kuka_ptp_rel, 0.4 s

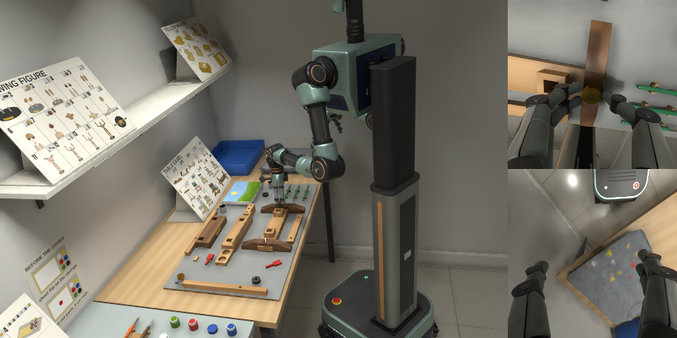R joints 5 0 107 0 -112 -90, 433 -238 162, 0 0 -100, 0 100 0, 126, tips 0 -75 146, 12 74 147, -12 74 147. L joints -26 11 117 10 -91 136, 276 276 65, 0 0 -100, 66 -75 0, 29, tips 0 24 146, 12 -23 147, -12 -22 147. Torso joints 874. Base. Camera -980 1276 992, 74 -52 -42, -62 -77 -15

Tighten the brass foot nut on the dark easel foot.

L: PTP_REL {A1 0.00, A2 0.00, A3 -0.13, A4 -0.09, A5 0.23, A6 24.63}
L: GRIP(6.5)
L: SET_thumb({thumb_x 0.0, thumb_y -6.7, thumb_z 0.0})
L: SET_index({index_x 0.0, index_y 5.9, index_z 0.0})
L: SET_middle({middle_x 0.0, middle_y 5.2, middle_z -0.1})
